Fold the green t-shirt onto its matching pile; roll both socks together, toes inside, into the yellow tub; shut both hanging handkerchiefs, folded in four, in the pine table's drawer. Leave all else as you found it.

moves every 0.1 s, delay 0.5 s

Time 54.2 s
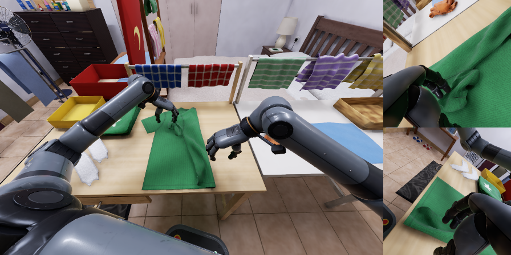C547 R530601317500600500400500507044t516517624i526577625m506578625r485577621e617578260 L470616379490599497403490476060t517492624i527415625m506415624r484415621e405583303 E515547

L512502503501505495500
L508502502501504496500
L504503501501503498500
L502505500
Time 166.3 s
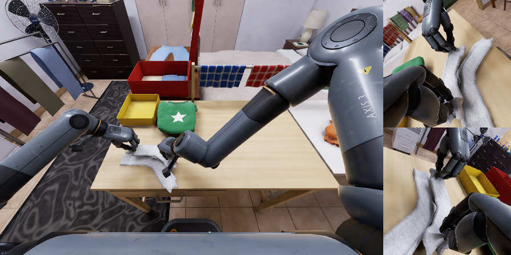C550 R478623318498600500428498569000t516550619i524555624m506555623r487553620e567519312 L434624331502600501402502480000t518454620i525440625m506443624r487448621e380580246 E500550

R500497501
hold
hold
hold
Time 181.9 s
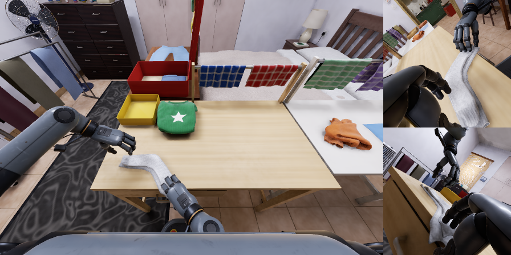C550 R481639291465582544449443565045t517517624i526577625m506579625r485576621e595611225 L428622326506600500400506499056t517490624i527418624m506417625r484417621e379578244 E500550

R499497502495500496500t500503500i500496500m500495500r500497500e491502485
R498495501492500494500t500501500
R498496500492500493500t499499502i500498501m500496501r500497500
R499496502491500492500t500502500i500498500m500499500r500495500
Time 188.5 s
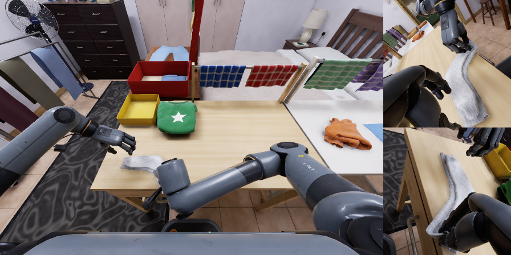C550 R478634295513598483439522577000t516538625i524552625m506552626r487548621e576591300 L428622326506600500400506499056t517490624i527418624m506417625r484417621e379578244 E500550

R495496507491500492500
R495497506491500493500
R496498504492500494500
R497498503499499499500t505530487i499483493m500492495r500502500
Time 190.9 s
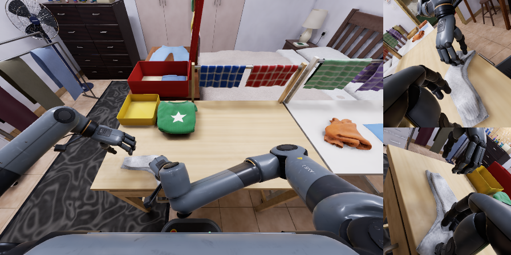C550 R470634305497600504438495578032t517523624i526571625m506571625r485571621e577592299 L428622326506600500400506499056t517490624i527418624m506417625r484417621e379578244 E500550

R501495500t500498500i500501500m500501500r500501500e500496503
R501490499t500496500i500503500m500503500r500503500e501494504
R501487499t500497500e501495504
R502488498501500501500i500502500m500502500r500502500
R504492496t500498500i500503500m500503500r500503500
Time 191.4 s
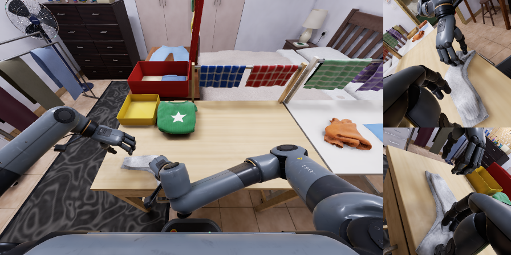C550 R470633305496600504438494578034t517521624i526572625m506572625r485572621e577592299 L428622326506600500400506499056t517490624i527418624m506417625r484417621e379578244 E500550

R506496494501500501500
R508499491501500501500t500496500i500504500m500504500r500504500
R508500489502500501500t500498500i500502500m500502500r500502500
R507500491t500495500i500505500m500505500r500505500
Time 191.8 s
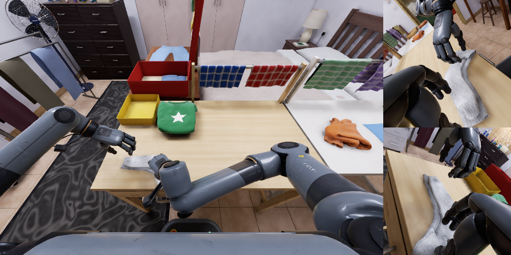C550 R470629305496600504438494578039t517518624i526574625m506574625r485575621e577591300 L428622326506600500400506499056t517490624i527418624m506417625r484417621e379578244 E500550

R505499493501500501500
R503500496
hold
R500500500
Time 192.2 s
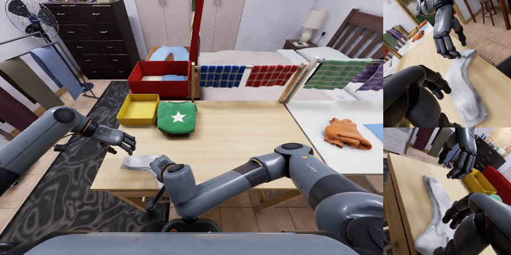C550 R473628302494600506438491578046t517516624i526578625m506578625r485578621e580591299 L428622326506600500400506499056t517490624i527418624m506417625r484417621e379578244 E500550

hold
Rt500499500i500501500m500501500r500501500
R499503501
R499506501499500499500t500498500i500502500m500502500r500502500
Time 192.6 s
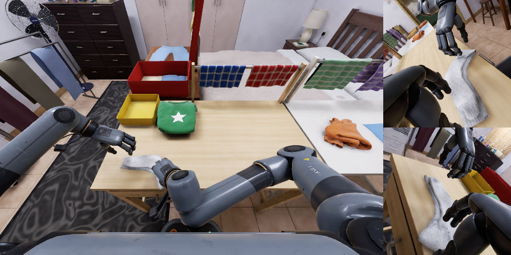C550 R475627299493599508438489578053t517512624i527582625m506582625r484582621e582592297 L428622326506600500400506499056t517490624i527418624m506417625r484417621e379578244 E500550

R499509501498500498500
R498510502t500498500i500502500m500502500r500502500
R498511502498500499500
R498510502498500499500t500498500i500502500m500502500r500502500
R499509502499500499500
R499507501499500499500t500501500i500499500m500499500r500498500
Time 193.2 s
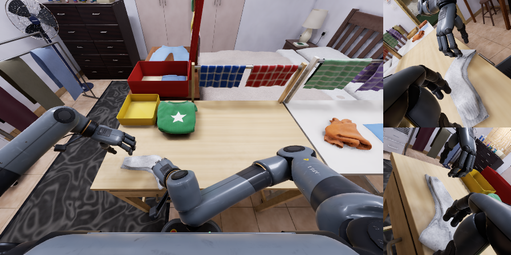C550 R475629300493600507438490578056t517511624i527583625m506583625r484583621e582592297 L428622326506600500400506499056t517490624i527418624m506417625r484417621e379578244 E500550

R498504501t501507500i500496500m500498500r501493500
R498501502t500502500i500498500r500498500e498497504
R498500503t500502500i500499500r500496500e498496504
R498500503t500510499i500494500m500496500r500496500
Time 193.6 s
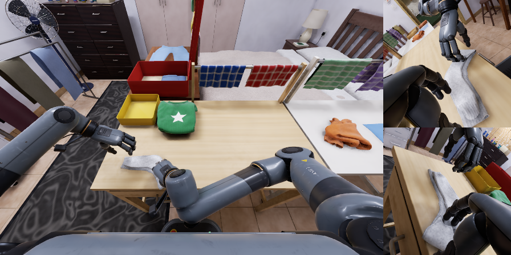C550 R474633301496600504438494578060t516509624i527585625m506585625r484585621e581593297 L428622326506600500400506499056t517490624i527418624m506417625r484417621e379578244 E500550

R498500502t500501500i500498500m500498500r500498500
R498500502t500504500i500495500m500495500r500495500
R498500502i500495500m500495500
R498500503t500504500m500495500r500495500
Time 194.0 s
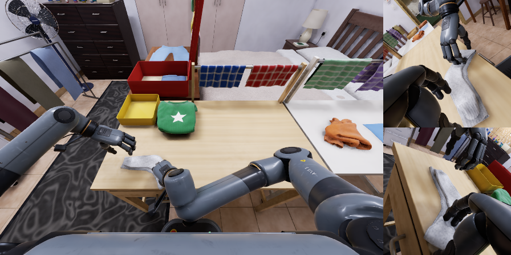C550 R473635301496600504438495578055t517512624i527583625m506584625r484581621e580593297 L428622326506600500400506499056t517490624i527418624m506417625r484417621e379578244 E500550

R498500503t500504500i500495500m500495500r500496500
R498500502t500504500i500495500m500495500r500495500
R498500503499500499500t500504500i500495500m500495500
R498499503496500497500t500504500i500495500m500495500r500495500
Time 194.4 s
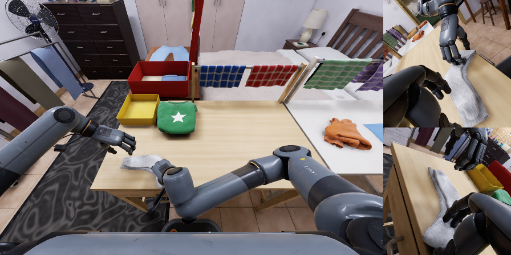C550 R472635302497600504438495578047t517516624i527580625m506580625r485578621e579592298 L428622326506600500400506499056t517490624i527418624m506417625r484417621e379578244 E500550

R498499503495500496500t500504500i500495500m500495500
R497499503494500495500t500504500i499495500m500495500r500495500
R497498503493500494500t500504500i500496500m500495500
R497498503493500494500t500505500i500495500m500495500r500496500
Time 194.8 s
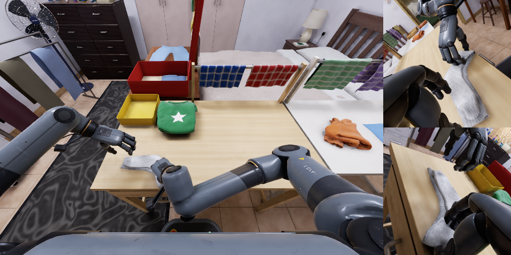C550 R472635303497600504438495578036t517520624i526573625m506574624r485572621e579592298 L428622326506600500400506499056t517490624i527418624m506417625r484417621e379578244 E500550

R497499504492500493500t500505500m500496500
R497499504491500493500t500503500i500498500m500499500r500497500
R498499503494500496500t501514496i499491498m500496499r501494500
Rt502524491i499485495m500493497r501494500
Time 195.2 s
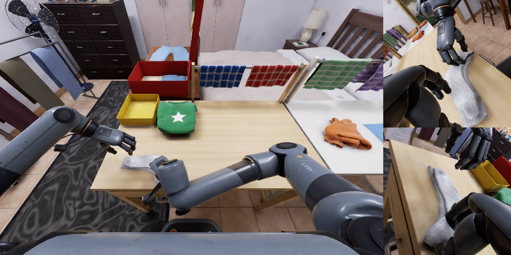C550 R471635305502600497438504578026t517525624i525567625m506568624r486567621e575591300 L428622326506600500400506499056t517490624i527418624m506417625r484417621e379578244 E500550

Rt502521492r500495500
Rt502511496i499492497m500496499
Rt501506498i500495498m500498500
Rt501503500i500496499r500498500
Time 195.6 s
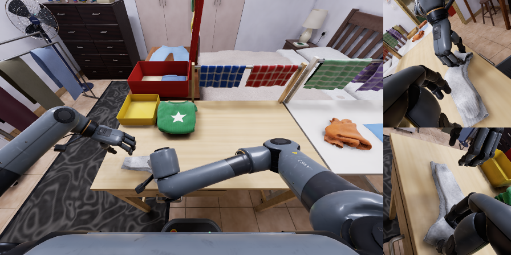C550 R470634306512598484439520577016t517530624i525563625m506563624r486563621e570589303 L428622326506600500400506499056t517490624i527418624m506417625r484417621e379578244 E500550

Rt501501500i500497499m500499500
Rt501503500i500496499
Rt502514495i499490497m500495499
Rt504525489i499483494m500492497
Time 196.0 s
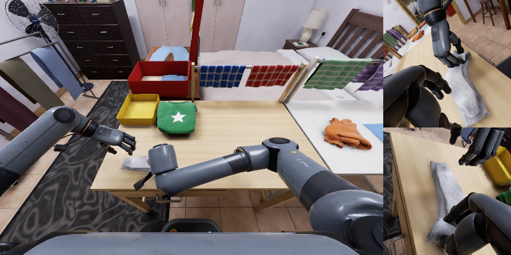C550 R470634306513598483439522576004t517538621i525559624m506559624r487556621e570589303 L428622326506600500400506499056t517490624i527418624m506417625r484417621e379578244 E500550

Rt504528486i498481492m500491496r500499500
R500500500500500499500m500491496r500498500
R499499502496500496500i498481491
R497498504492500494500t505527486m500490496e488493507
R496497505491500493500i498480491
R495497506491500492500t505528487
R495496506490500492500r500499500
R495496506490500492500t505528486m500490496
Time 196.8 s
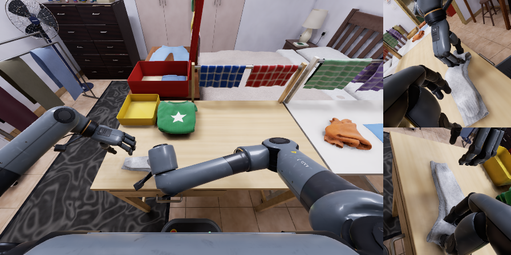C550 R470634306513598483439522576002t516539621i524558624m506558624r487554621e569589303 L428622326506600500400506499056t517490624i527418624m506417625r484417621e379578244 E500550

R496497505491500492500t505529486
R496497504492499494500t504526488i498481492
R496498504t503520492i499485494m500493497r500499499
R497499504501500501500t503517494i499487496m500494498
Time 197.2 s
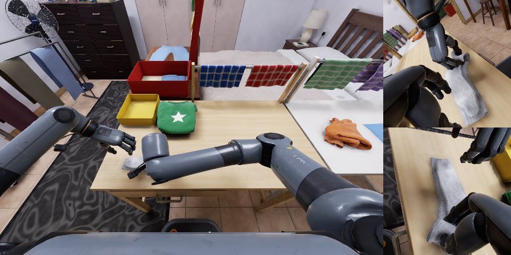C550 R468633308523593470443538573002t516539622i524557624m506558624r487553621e563586306 L428622326506600500400506499056t517490624i527418624m506417625r484417621e379578244 E500550

R498499503504500503500t502513496i499490497m500496499r500501500
R498499503504500503500t501503500i500497499m500500499r499506500
R497499503504500503500t501495501i500503500m500503500r499508500
R497499503504500503500i500502499m500502500r499507500
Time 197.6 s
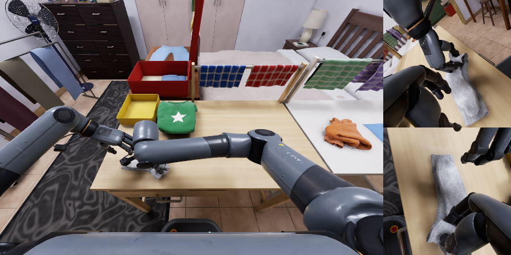C550 R467631309533584458447554566002t516539622i524557624m506557624r487552621e555584308 L428622326506600500400506499056t517490624i527418624m506417625r484417621e379578244 E500550

R497500504504500503500t501493500i500505499m500505500r499507500
R498500503504500504500t500496500i500503499m500502500r500503500
R498500503506500506500t500494500i500505500m500505500r499506500
R498500503508500507500t500498500m500503500r500503500
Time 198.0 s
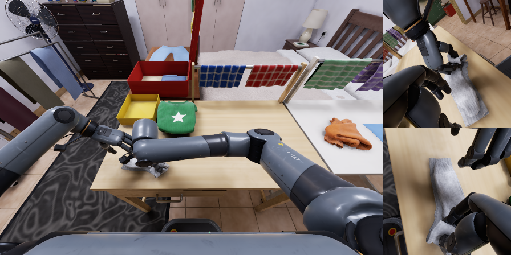C550 R465631311531586460446550567004t516537623i524558625m506558624r487553621e555584308 L428622326506600500400506499056t517490624i527418624m506417625r484417621e379578244 E500550

R498500502509500507500t500496500i500505501m500505500r499506500
R498501502509501507500t500498500i500502500m500503500r500503500
R498502502509500507500t500495500i500505500m500505500r500505500
R498501503509500508500t500498500i500502500m500502500r500502500
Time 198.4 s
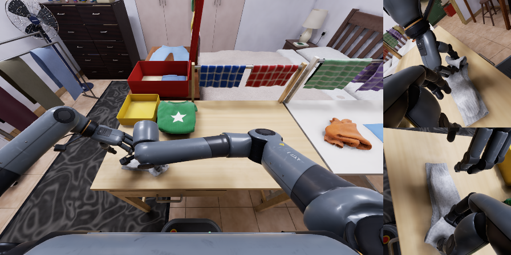C550 R464631313527590466443543570015t517531624i525562624m506562624r486562621e557584308 L428622326506600500400506499056t517490624i527418624m506417625r484417621e379578244 E500550

R498501503509500508500t500494500i500505500m500505500r500505500
R498501502509500507500
R499501501506500504500
Rt500499500
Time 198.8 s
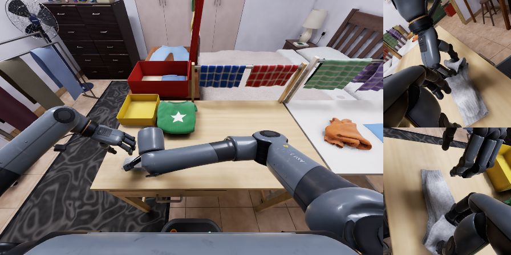C550 R463631315517596478440528575023t517527624i525567625m506567624r486567621e561586307 L428622326506600500400506499056t517490624i527418624m506417625r484417621e379578244 E500550

hold
hold
R500501499498500498500t500504500i500499500r500495500
R501501499496500497500t501512498i500494499m500497499
